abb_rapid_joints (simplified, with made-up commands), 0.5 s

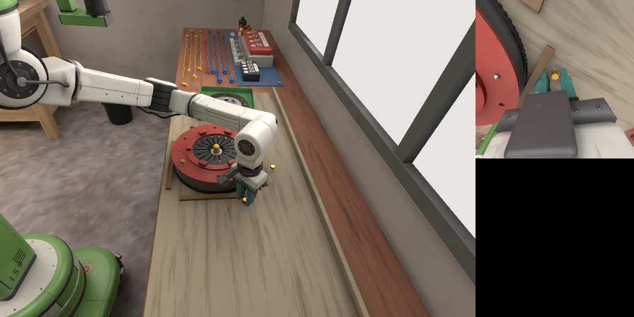R joints -59 60 86 91 -60 -94 -78, 797 63 62, 0 0 -100, 74 -67 0, 24. Torso joints 544. Base. Camera 734 -451 696, 4 73 -68, 100 0 6
MoveAbsJ [-58.9,59.8,86.2,91.1,-59.9,-93.9,-78.2], v10, fine, tool0;
g_MoveTo 23.9;
Set_torso [544.0];
Set_base [0.0,0.0,0.0];

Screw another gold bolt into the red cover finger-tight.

MoveAbsJ [-58.9,59.8,86.3,91.1,-59.9,-93.9,-78.2], v10, fine, tool0;
g_MoveTo 7.9;
Set_base [-0.1,0.1,0.0];
